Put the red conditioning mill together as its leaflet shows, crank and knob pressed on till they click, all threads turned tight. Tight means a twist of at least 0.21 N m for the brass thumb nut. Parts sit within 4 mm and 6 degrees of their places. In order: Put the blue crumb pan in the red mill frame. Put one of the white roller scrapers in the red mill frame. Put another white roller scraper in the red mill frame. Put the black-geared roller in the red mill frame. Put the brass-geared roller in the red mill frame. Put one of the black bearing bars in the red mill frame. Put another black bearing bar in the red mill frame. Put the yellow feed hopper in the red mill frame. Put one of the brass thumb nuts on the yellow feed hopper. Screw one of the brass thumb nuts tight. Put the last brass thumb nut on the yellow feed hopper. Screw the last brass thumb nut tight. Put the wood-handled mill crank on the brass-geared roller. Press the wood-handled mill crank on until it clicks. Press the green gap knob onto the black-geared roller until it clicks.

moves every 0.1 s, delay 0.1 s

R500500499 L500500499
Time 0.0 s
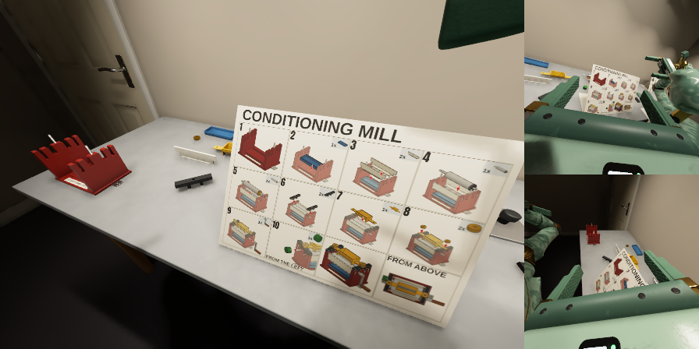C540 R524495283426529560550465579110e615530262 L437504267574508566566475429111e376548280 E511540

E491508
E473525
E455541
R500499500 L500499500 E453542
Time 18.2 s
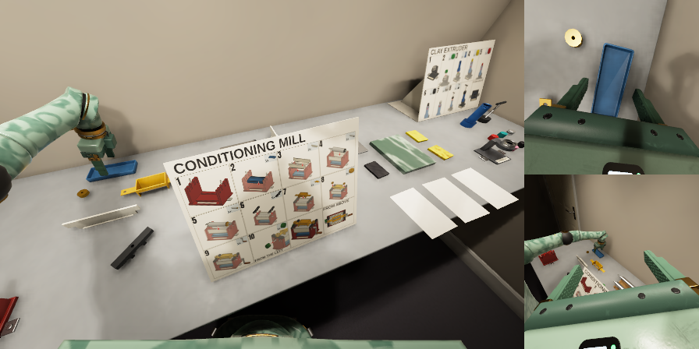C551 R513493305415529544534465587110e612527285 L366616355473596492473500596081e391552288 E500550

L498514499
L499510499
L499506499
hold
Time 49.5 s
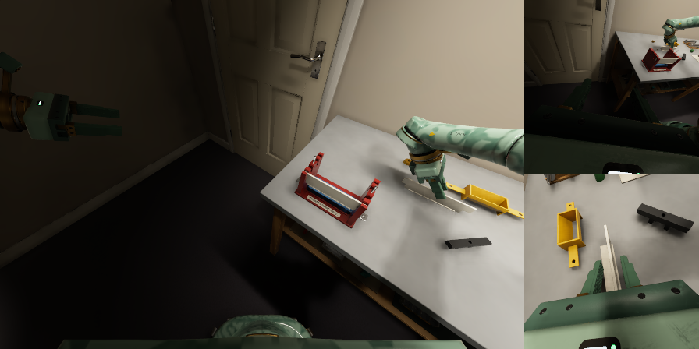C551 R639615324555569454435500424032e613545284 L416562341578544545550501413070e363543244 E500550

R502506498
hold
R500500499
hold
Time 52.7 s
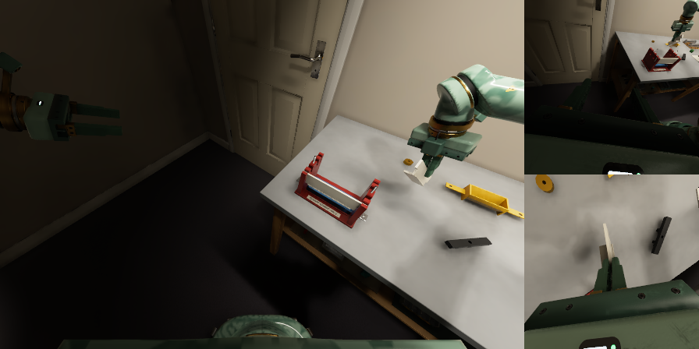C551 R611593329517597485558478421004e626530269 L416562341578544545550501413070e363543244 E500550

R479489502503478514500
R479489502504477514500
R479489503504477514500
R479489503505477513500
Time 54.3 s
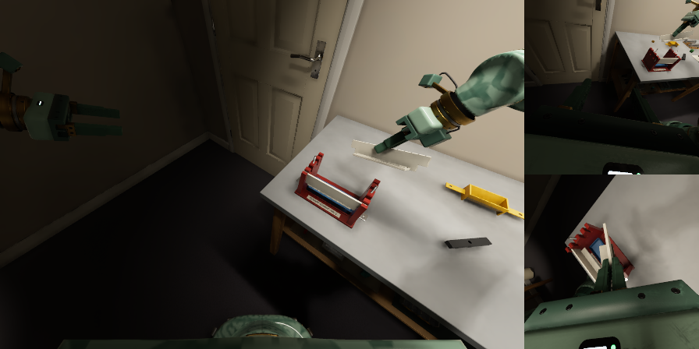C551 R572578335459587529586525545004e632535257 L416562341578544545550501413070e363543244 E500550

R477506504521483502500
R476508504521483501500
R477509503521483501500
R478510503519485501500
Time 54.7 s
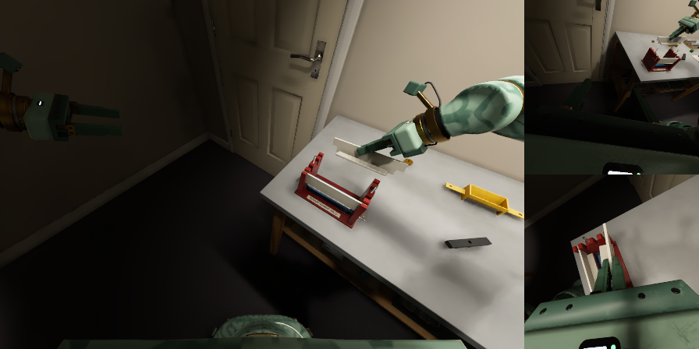C551 R562581337449575542571508570004e633538256 L416562341578544545550501413070e363543244 E500550

R486514502513490501500
R493517500506495500500
R499513500502499500500
hold
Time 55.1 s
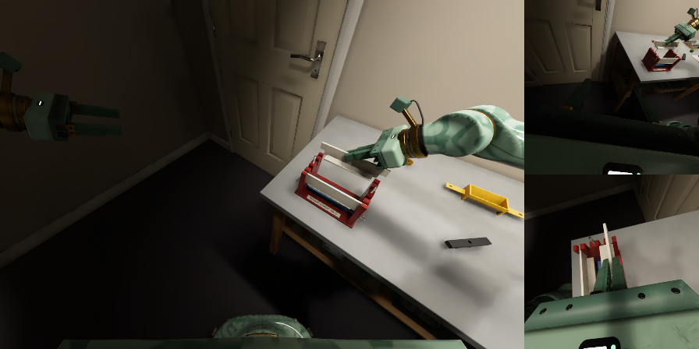C551 R558587338445569546564500577004e633541256 L416562341578544545550501413070e363543244 E500550

hold
hold
hold
R500503501499500499500
R500507502498500499500
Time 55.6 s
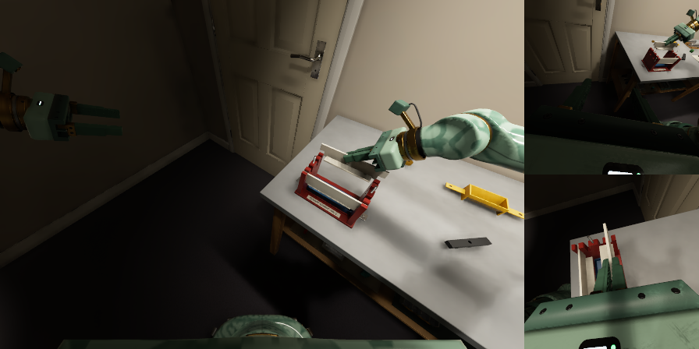C550 R558587338445570546564500577004e633541256 L416562341578544545550501413070e363543244 E500550

R500512501497500498500
R500515500497501497500
R500515500498501497500
R500514500
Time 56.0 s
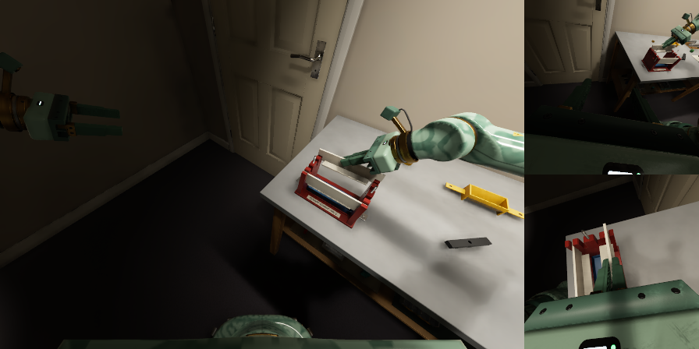C551 R558593338448573544564501576004e632542259 L416562341578544545550501413070e363543244 E500550

R500511500500500499500
R500508500
R499505501e498498504
R498504501
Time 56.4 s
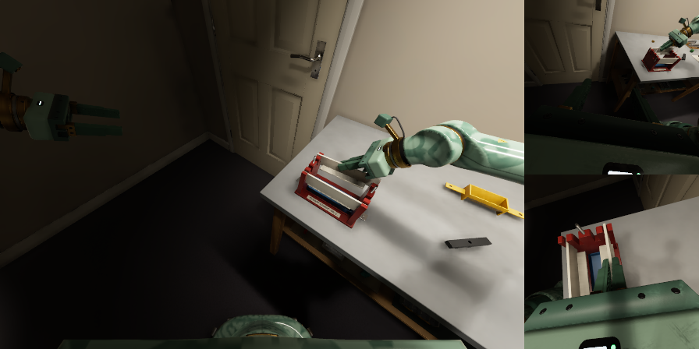C551 R558598339448574543564500577004e631543260 L416562341578544545550501413070e363543244 E500550

R499504501
R500506500501500501500
R500506499502500503500
R501505499503500504500
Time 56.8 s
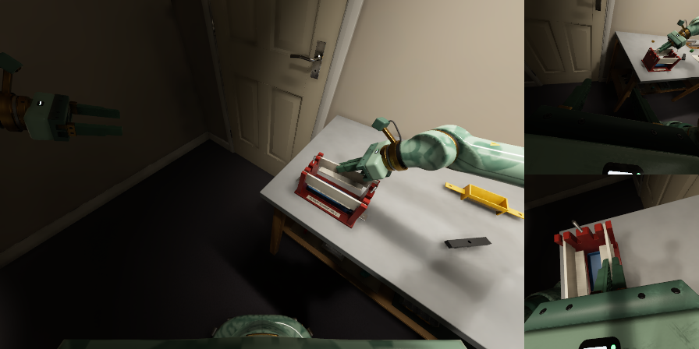C550 R558600339447572545564500577004e631544260 L416562341578544545550501413070e363543245 E500550

R501504499503500503500
R501503499
R501502499500500500500
hold
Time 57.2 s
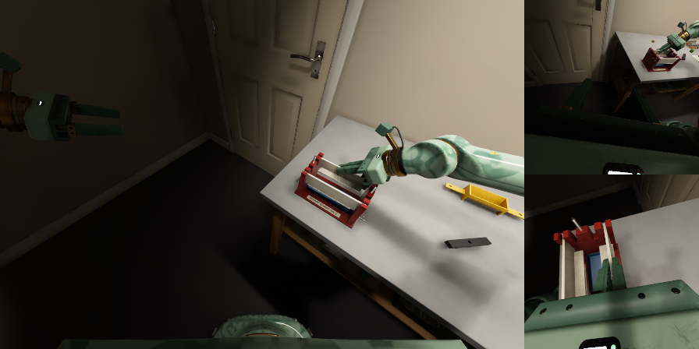C550 R558601339444568547564500577004e632545258 L416562341578544545550501413070e363543244 E500550

hold
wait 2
R500501499499500499515
hold
hold
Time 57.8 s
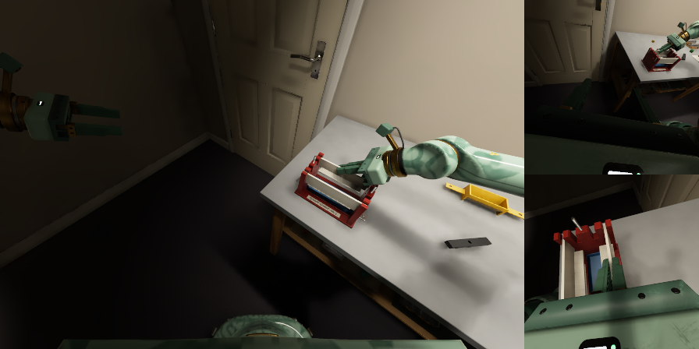C551 R558601338444568547564500577019e632545258 L416562341578544545550501413070e363543244 E500550

R500500500
R501498499 L503501499
R502495498 L508505498500501501500
R503489497 L519512495499502502500
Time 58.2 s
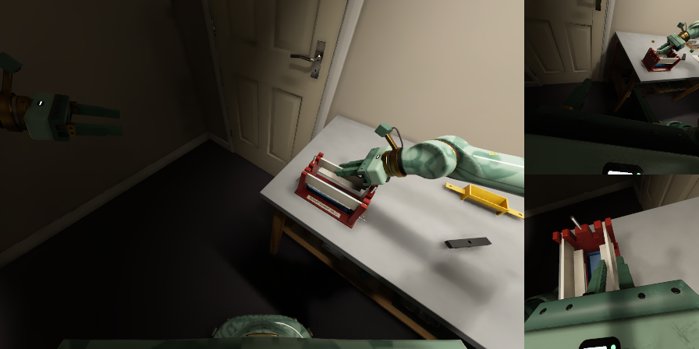C551 R558601338444569547564500577019e632544257 L417563341578544545550501413070e363543245 E500550

R505483496 L531520492498504503500
R506479494500500501537 L541528491498505504500
R507478494 L548532489497506505500
R505483495 L549532488497506505500
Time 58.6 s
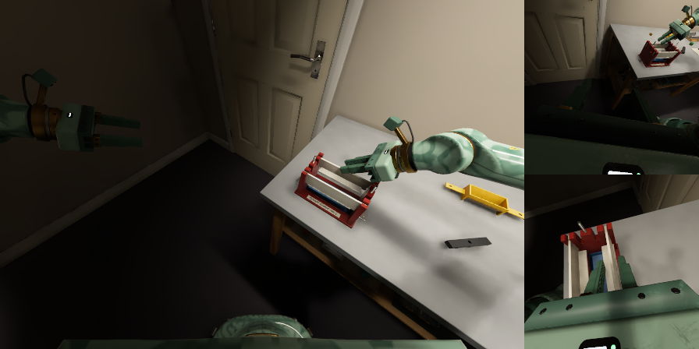C550 R560594336444569547564501576054e634542253 L431572338578549539544501410070e364546249 E500550

R502491498 L545530489498505504500
L536524491498504503500
R500499500501500500500 L524515494498503502500
L513508497499502502500
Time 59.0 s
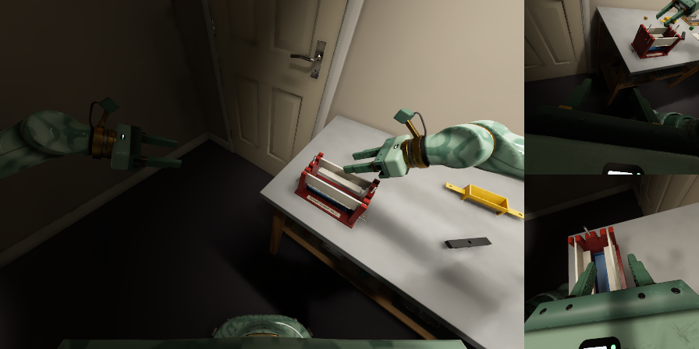C551 R561590336444568547564501577056e634542252 L448584333577555532538500408070e367551255 E500550

R500500499
L501500499
hold
hold
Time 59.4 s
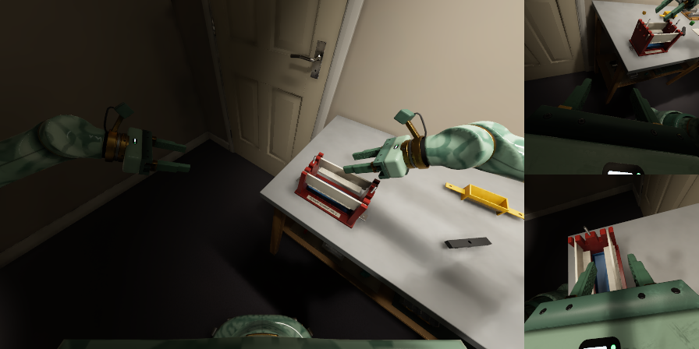C551 R561590336444568547564500577056e634542252 L451585333577556531537500407070e367551256 E500550

R500498499 L500498499
R500494499e500497499 L500494499e500496499
R500489500e499494498 L500489499e501492498
R500484499e499490498 L500484499501500500500e502489497
R500480499e498487497 L500480499e502486497
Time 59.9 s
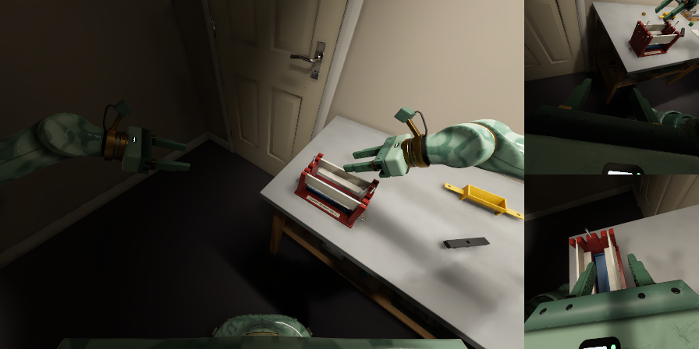C551 R561590337444568547564500577056e634542252 L451585334577556531537500407070e368551257 E500550

R500476499e498484497 L500477499e503484497
R500472499e498481497 L499472500e503481498
R500474499e498482497 L500474499e503481498
R500476500e498482498 L500476499e503481498
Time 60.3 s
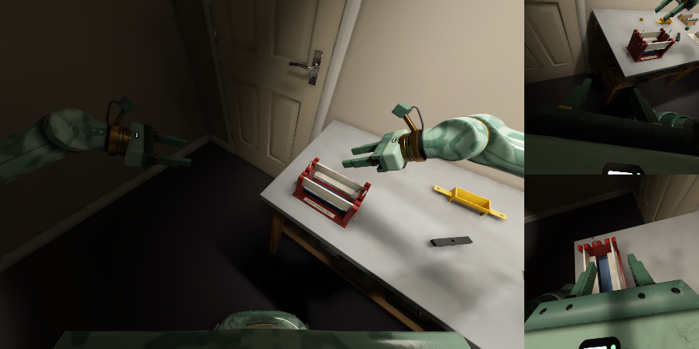C550 R561588341444568547564500577056e633544255 L450583338577556531537501407070e369553260 E500550

R500477500e498481498 L500477500e503481498
R500478500e498481498 L500478500e503481498
R500476499e498480498 L500476499e503480498
R500476499e498480498 L500476500e503479498
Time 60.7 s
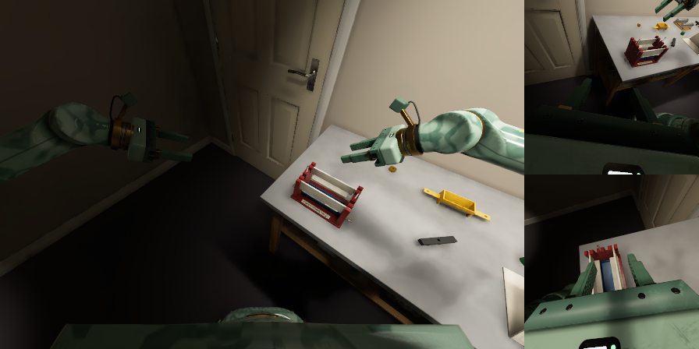C551 R561589344444568547564500577056e632546258 L451584342577556531537501407070e370554263 E500550

R500476499e498480498 L500476500e503479499
R500479500e498481499 L500479500e503480498
R500478500e498480499 L499477499e502480498
R500478500e498481499 L500478499e502481499
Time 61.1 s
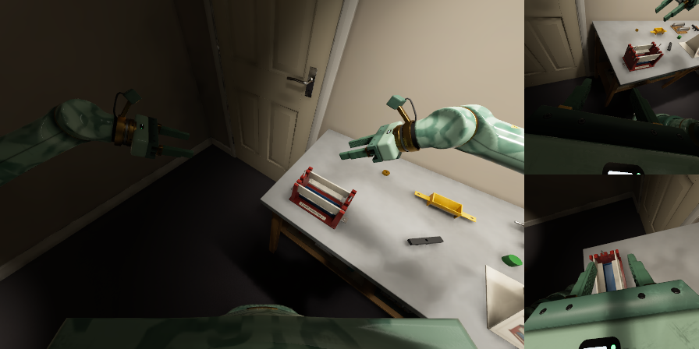C551 R561589348444568547564500577056e631547261 L451584345577556531537501407070e371555265 E500550

R500479499e498483499 L500480500e502482499
R500481500e498484499 L500482500e503483499
R500479500e498482499 L500479500e503481499
R500479500e498481499 L500478499e502480499
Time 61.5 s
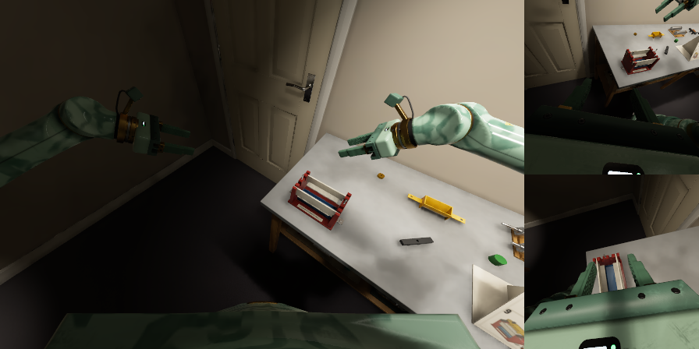C551 R561589350444568547564500577056e631549263 L451584347577556531537501407070e372556267 E500550

R500479499e498482499 L500479499e502481499
R500480499e498483499 L500480500e502482499
R500480500e498482499 L500480500e502481500
R500480500e498483499 L500480500e502482500
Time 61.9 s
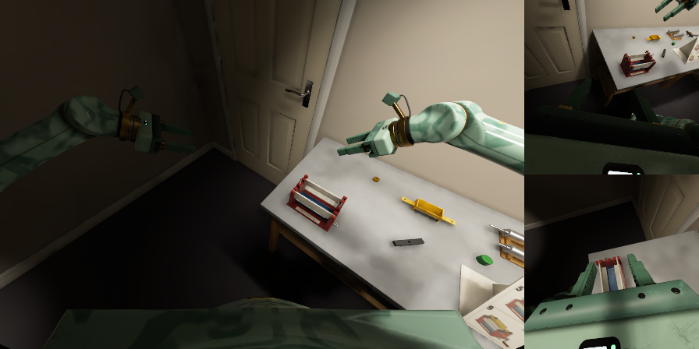C550 R561589352444568547564500577056e630550264 L451584350577556531537501407070e373557269 E500550

R500480500e498484499 L500480500e502482500
R500481500e498484499 L500481500e502483500
R500485500e498486499 L500485499499500500500e502484499
R500490500e498490499 L500490499e502488499
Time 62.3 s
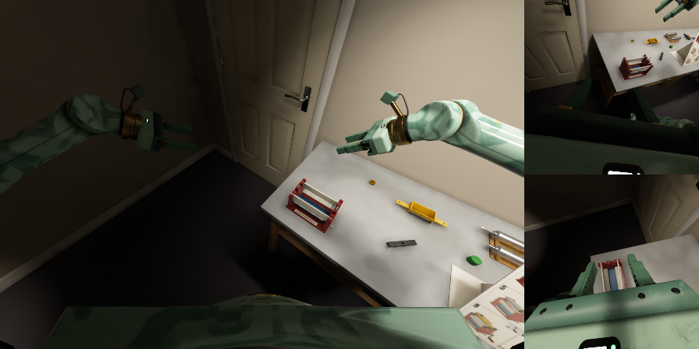C550 R561590354444568547564500577056e629552266 L451584351577556531537500407070e374558270 E500550

R500495499e499496499 L500495500e502495499
hold
hold
hold
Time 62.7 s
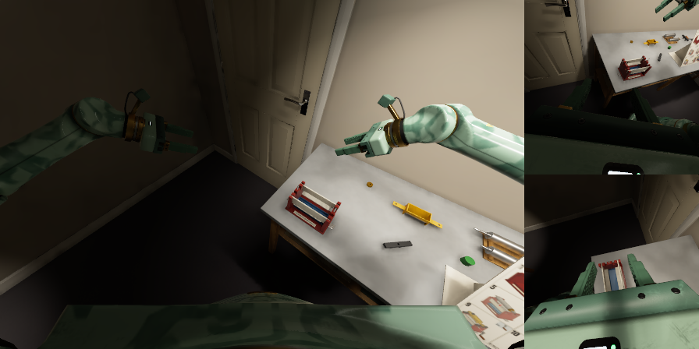C550 R561592354444568547564500577056e629554266 L451587352577556530537500407070e375561271 E500550

R500499500
hold
B499499501
B498496502
B496491504
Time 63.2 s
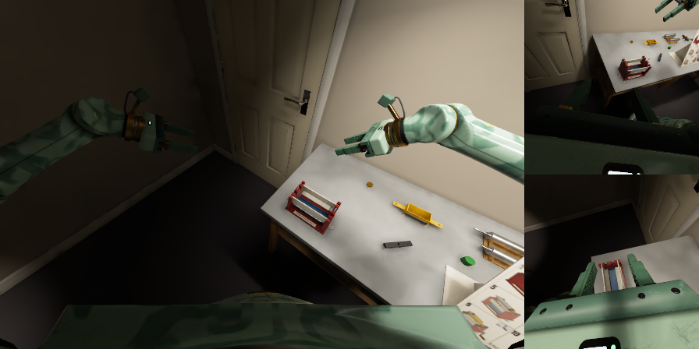C551 R562592355444568547564500577056e629554266 L451586352577556531537500407070e375561270 E500550

B494486506
B492482508
B490478510
B488475512
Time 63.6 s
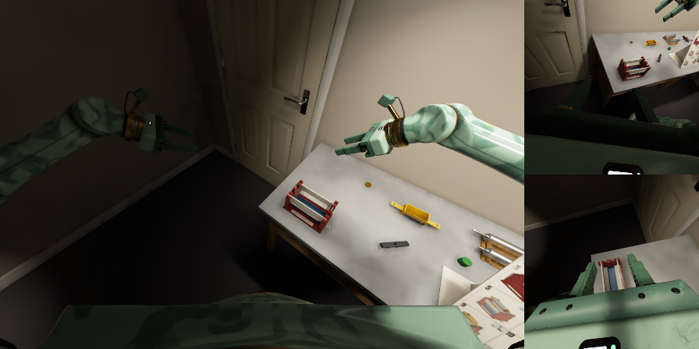C551 R561592355444568547564500577056e630554266 L451586352577556531537500407070e376561270 E500550

B487471514
B486467515
B484464516
B482461517
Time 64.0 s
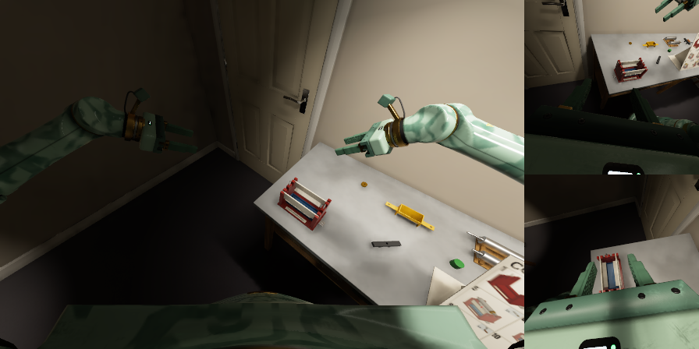C551 R562591355444568547564500577056e631554266 L451586352577556531537500407070e377561269 E500550

B482459519
B481457520
B480455520
B480454520
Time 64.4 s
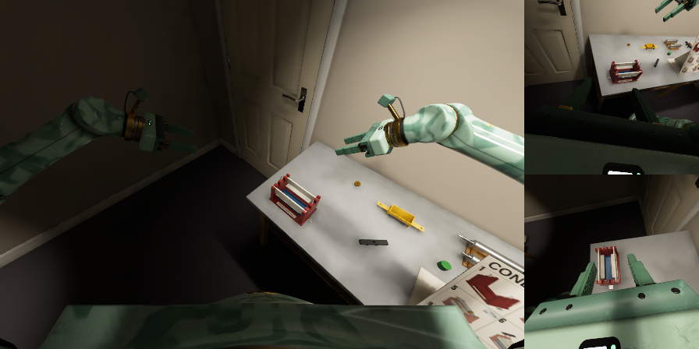C551 R562591355444568547564500577056e631554266 L451586352577556531537500407070e377561269 E500550

R501499499 B480454521
B479453522
B479453521
B480454521
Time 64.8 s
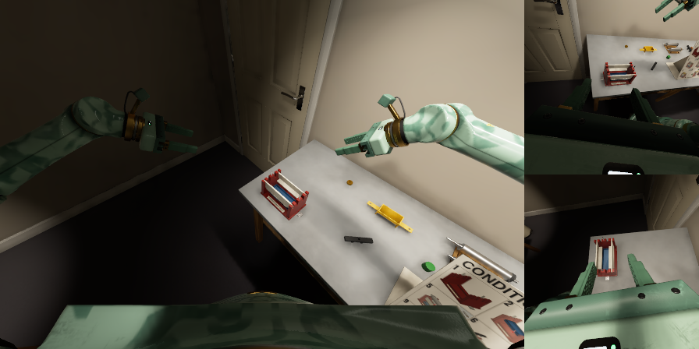C551 R562591355444568547564500577056e631554266 L451586352577556531537500407070e377561269 E500550

B481456520
B481457520
B481458519
B482461518
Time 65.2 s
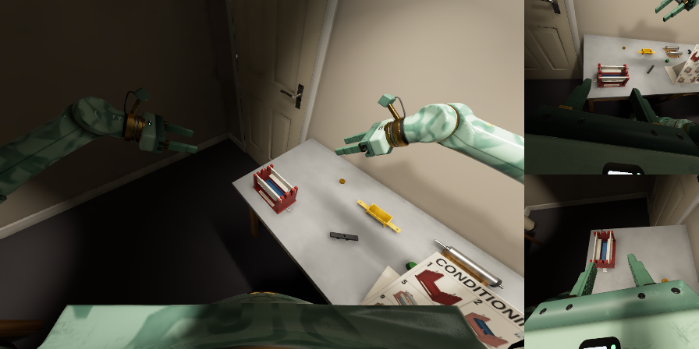C551 R561591355444568547564500577056e631554266 L451586352577556531537500407070e376561269 E500550

B484463516
B485466515
B486470514
B488474512
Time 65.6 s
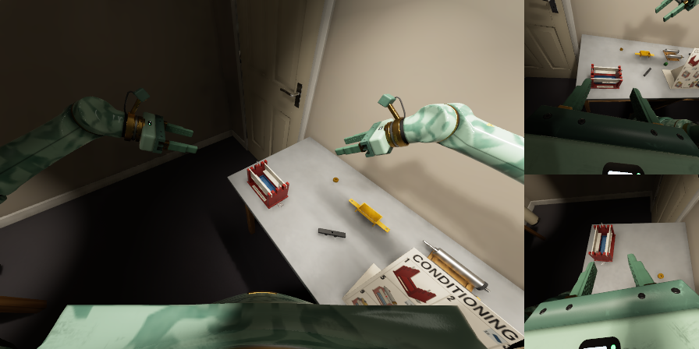C551 R561591355444568547564500577056e630554266 L450586352577556531537500407070e375561269 E500550

B490477510
B492481509
B493485507
B495490504
